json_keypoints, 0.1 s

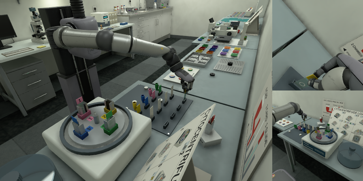R 651 95 72, 4 0 -100, 99 -11 4, 0, tips 13 33 104, 14 42 105, 5 37 57, -8 34 51. Base. Camera 854 -571 489, -52 67 -52, 81 59 -5
{"arm": {"points": [646.3, 95.7, 191.6, 640.9, 96.3, 71.4, 660.8, 94.1, 72.1], "thumb": [12.7, 32.8, 104.2], "index": [14.1, 42.3, 105.0], "middle": [5.1, 36.6, 57.2], "ring": [-8.0, 33.8, 50.9]}, "base": [0.0, 0.0, 0.000]}

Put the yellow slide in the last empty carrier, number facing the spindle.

{"arm": {"points": [643.9, 89.7, 224.2, 638.3, 90.2, 103.9, 658.3, 88.4, 104.6], "thumb": [13.7, 39.7, 101.9], "index": [15.2, 34.9, 102.3], "middle": [5.1, 36.6, 54.4], "ring": [-8.0, 33.8, 49.2]}, "base": [0.0, -0.1, 0.000]}
